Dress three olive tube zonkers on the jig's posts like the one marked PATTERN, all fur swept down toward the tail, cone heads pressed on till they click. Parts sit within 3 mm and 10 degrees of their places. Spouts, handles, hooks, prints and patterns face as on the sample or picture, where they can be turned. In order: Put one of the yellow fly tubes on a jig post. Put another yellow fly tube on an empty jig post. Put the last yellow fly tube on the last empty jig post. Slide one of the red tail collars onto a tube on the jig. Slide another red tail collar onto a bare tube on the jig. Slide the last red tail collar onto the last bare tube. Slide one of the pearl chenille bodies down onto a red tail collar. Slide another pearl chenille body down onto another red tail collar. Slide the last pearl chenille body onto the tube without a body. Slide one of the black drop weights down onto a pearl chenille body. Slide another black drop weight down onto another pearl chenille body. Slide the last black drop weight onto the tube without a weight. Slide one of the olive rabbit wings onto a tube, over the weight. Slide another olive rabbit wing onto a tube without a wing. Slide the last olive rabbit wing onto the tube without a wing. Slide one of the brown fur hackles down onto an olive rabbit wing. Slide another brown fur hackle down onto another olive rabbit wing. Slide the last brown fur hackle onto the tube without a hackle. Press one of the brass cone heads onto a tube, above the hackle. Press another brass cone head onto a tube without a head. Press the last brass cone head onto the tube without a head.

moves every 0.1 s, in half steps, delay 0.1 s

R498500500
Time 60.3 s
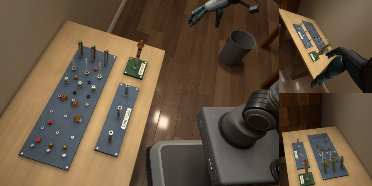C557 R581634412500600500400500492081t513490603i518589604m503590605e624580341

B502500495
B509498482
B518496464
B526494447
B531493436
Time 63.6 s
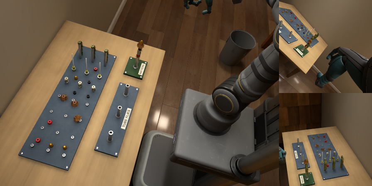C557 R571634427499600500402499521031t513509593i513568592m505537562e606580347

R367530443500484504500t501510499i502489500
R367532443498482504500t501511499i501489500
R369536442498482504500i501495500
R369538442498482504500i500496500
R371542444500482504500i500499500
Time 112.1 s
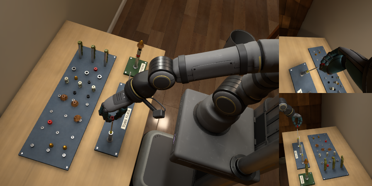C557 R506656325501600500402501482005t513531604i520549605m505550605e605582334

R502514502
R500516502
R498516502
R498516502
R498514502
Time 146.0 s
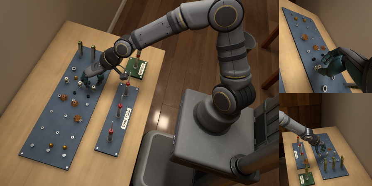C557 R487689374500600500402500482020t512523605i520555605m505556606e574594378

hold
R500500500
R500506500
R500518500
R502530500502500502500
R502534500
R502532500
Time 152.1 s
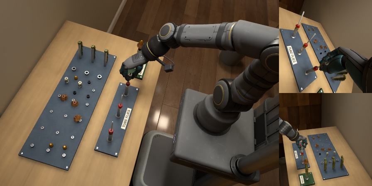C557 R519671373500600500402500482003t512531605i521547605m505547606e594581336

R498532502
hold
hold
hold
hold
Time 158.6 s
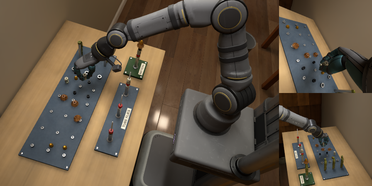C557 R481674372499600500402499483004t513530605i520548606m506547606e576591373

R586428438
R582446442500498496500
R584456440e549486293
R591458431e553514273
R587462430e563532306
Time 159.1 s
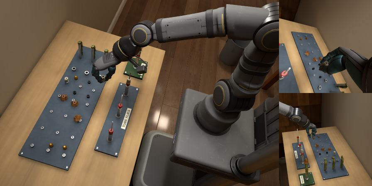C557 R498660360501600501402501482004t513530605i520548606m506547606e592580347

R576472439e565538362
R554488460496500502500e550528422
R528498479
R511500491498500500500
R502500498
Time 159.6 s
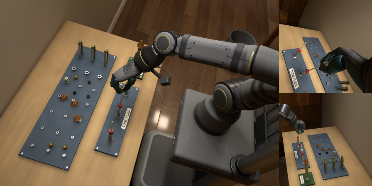C557 R512655349500600500402500482004t513530605i520548606m506547606e602586320

hold
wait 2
R500506502
R502510502
R502514502
R502514502t500507497
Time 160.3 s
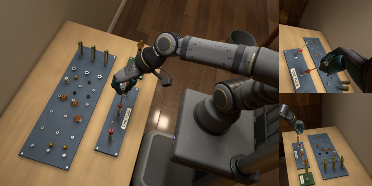C557 R513656349500600500402500482004t513530605i520548606m506547606e602586320

R500514502
R500516502
R500516500
R500516502
R500516502
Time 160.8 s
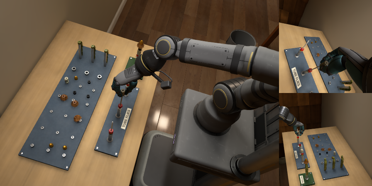C557 R513659349500600500402500482004t513530604i520548606m506547606e602585321

R498514502
hold
hold
hold
hold
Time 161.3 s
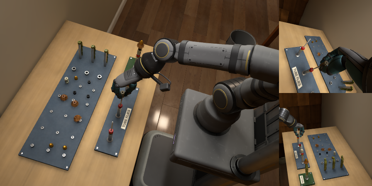C557 R513662349500600500402500482004t513530604i520548606m506547606e602585322

R500524502
R500548502
R500564500e479484545
R500566500e476484551
R500558502
R500548502
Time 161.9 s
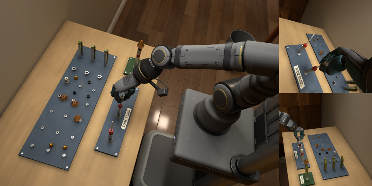C557 R513670349500600500402500482004t512530604i520548606m506547606e599583328

R500532502
hold
hold
hold
hold
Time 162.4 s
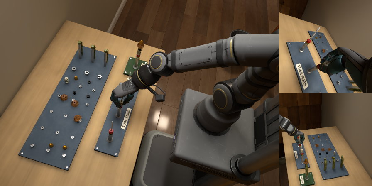C557 R513676349500600500402500482004t512530604i520548606m506547606e596581335

R498500502t500503499i500498499m500498499
R498502502t500501500i500499500m500499500
Rt500499500i500501500m500501500
Rt500499500i500502500m500502500
Rt500498500i500503500m500503500
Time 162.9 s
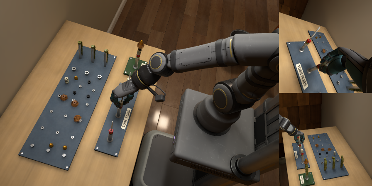C557 R513676349500600500402500482006t512529604i520549606m506547606e596581336

R500496502t500497500i500503500m500503500
R500478502t500494500i499507500m500508500
R500454502t500496500i500505500
R498422500m500504500
R498400502e532528412
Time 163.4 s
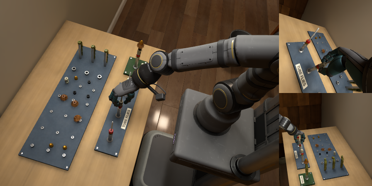C557 R513674349500600500402500482019t512524604i520555606m506555606e597582333

R489402507
R478422517
R447460534
R423490549500500498500
R415510554
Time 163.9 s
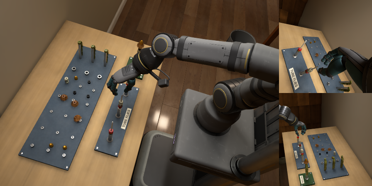C557 R510658351501600500402501482020t512523604i520556606m506556606e600584323

R423514551
R434510542
R434510540499500506500
R419520545
R404538555
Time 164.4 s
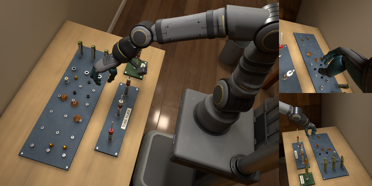C557 R496660360502600500402502482020t512523604i520556606m506556606e591581355

R394554562
R395564566
R397572566
R403576565
R408586559
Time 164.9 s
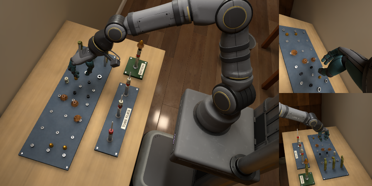C557 R476669371500600499402500482020t512523604i520556606m506556606e574593375

R419592553
R440588539
R463576526
R483548512
R495524507
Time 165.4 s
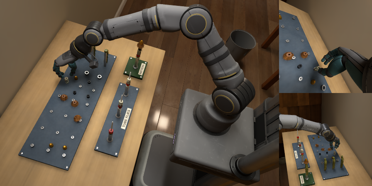C557 R461686381501600499402500482020t512523604i520556606m506556606e558609382

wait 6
R500498500
hold
hold
R502512500
R502524500
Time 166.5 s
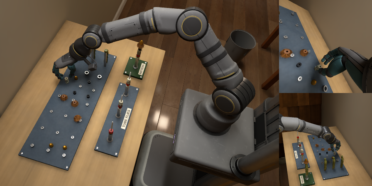C557 R460689381500600500402500482020t512523604i520556606m506556606e557611383

R502532500
R502532500502500500500
R502530500
R500526500
hold
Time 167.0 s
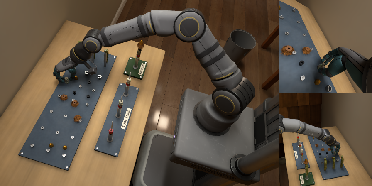C557 R461694381500600500402500482020t512523604i520556606m506556606e556613383

R500508500
hold
hold
hold
Rt500503500i500495499m499496499
Rt500505500i500493499m499494499
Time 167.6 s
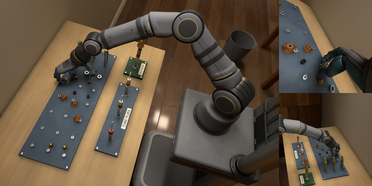C557 R461697381500600501402500482020t512523604i520556606m506556606e555614383

hold
Rt500504500i500495500m500496500
Rt500504500i500496500m500496500
Rt500504500i500496500m500496500
Rt501500500i500495500m500496500
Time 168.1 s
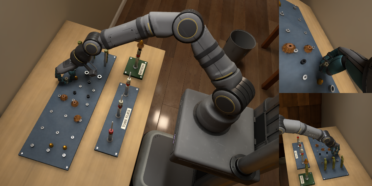C557 R461697381500600501402500482007t512529605i520548605m505549605e555614383

Rt501503499i499499500m500500499
Rt501508497i499498498m500498498
hold
R500496500t500508498i499497499m500497499
R500476500i499496499
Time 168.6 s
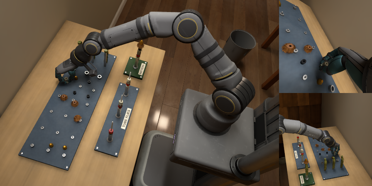C557 R461697381500600501402500482004t513530604i520547605m505548605e555614383

R502452498t500506499
R512420485m500496499
R528400467
R546392445
R560398427
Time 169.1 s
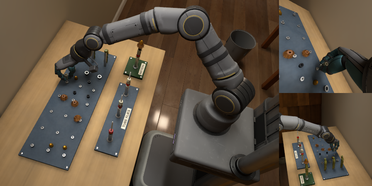C557 R462687379500600501402500482004t512530605i520547605m505548605e559608381

R569410414
R574420409
R578428403
R581434400
R583440398
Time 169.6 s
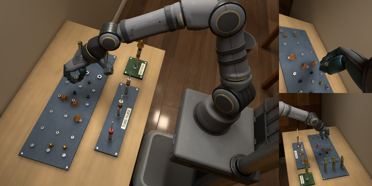C557 R475668363499600501402499482004t512530605i520547605m505548605e572591370

R585446396
R585452396
R587458394
R587466394
R585474396
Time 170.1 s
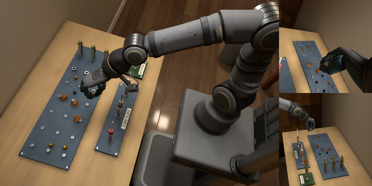C557 R492658342499600501402499482004t512530605i520547605m505548605e590581349

R572486409
R557498431
R534504460
hold
hold
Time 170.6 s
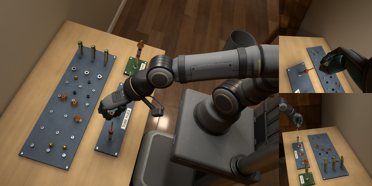C557 R506655325500600501402500482004t512530605i520547605m505548605e605583329

R500500500
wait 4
R498502502
hold
hold
R498500502
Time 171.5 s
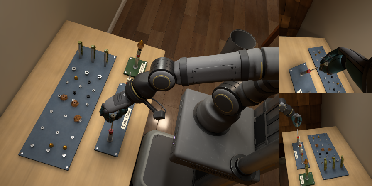C557 R506656324500600501402500482004t512530605i520547605m505548605e605583329

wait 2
R498502502
R500506500
R500510500
R500514500
R500516500
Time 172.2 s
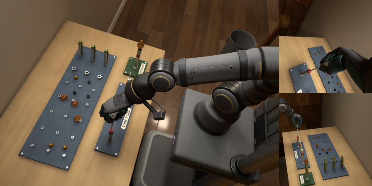C557 R506657324500600501402500482004t512530605i520547605m505548605e605583329

R500516502
R500514502
R498514502
R500514502
R500514502
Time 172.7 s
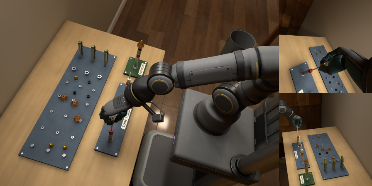C557 R506660324500600501402500482004t512530605i520547605m505548605e604582330

R500510502t501507498i500497500m500496498
hold
hold
hold
R498524502
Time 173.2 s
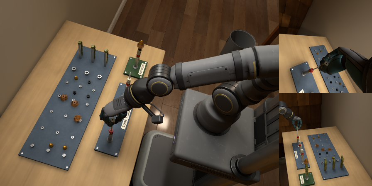C557 R506661324500600501402500482004t513530605i521547606m506547605e603582331

R498548502
R498566502
R498566502
R500558502
R500546500e463498526
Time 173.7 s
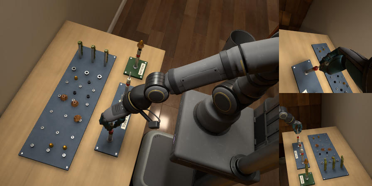C557 R506671324500600501402500482004t513530605i521547606m506547605e598581336

R500530500e476500515
hold
hold
hold
hold
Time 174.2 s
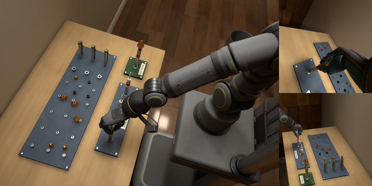C557 R506676324500600501402500482004t513530605i521547606m506547605e593581339

hold
R498500502t500504499i499499499m500498499
R498502502t500501500i500499500m500499500
Rt500499500i500501500m500501500
Rt500498500i500502500m500502500
Rt500498500i500503500m500503500
R500498502t500497500i500503500m500503500
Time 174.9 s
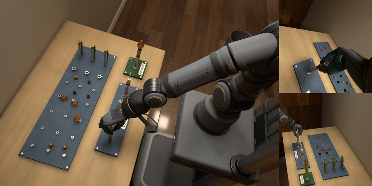C557 R506676324500600501402500482007t512528605i521548606m506549605e592581339

R500484502t500494500i500508500m500507500
R500466502t500496500m500505500
R498442502
R498418502i499501500
R492414515
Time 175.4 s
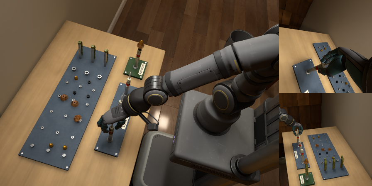C557 R506672324500600501402500482020t512523605i521556606m506556605e595581338

R478434541
R462468573
R445504601
R437530616
R433548620
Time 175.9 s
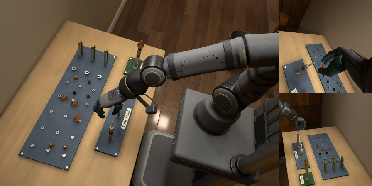C557 R501662333500600501402500482020t512523605i520556606m506556605e597581339

R435560620498502500500
R436572614
R442584607
R446596597
R457600581
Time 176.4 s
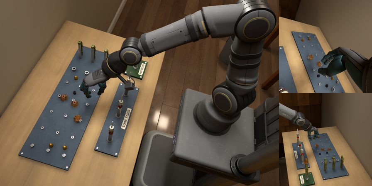C557 R489673356501600499402500483020t512523605i520556606m506556605e580585363

R472594557
R484574534
R494546515
hold
hold
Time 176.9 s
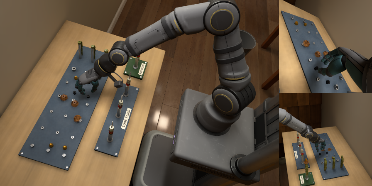C557 R483690367500600499402500483020t512523605i520556606m506556605e569595375

hold
hold
R500510500
R500522500500498500500
R500532500
R500532500
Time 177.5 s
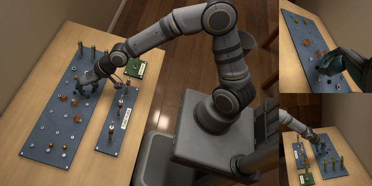C557 R483692367500600500402500483020t512523605i520556606m506556605e568596375

R500530500
R500524500
R500516502
hold
hold
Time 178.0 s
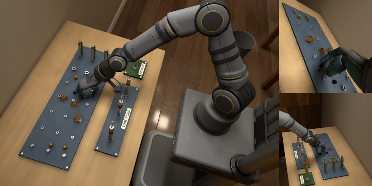C557 R483698367500600500402500482020t512523605i520556606m506556605e566598377

Rt500500499i500500499
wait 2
Rt500505500i500496500m500494500
Rt500504500
Rt500504500i500496500m500494500
Rt500504500i500495500m500494500
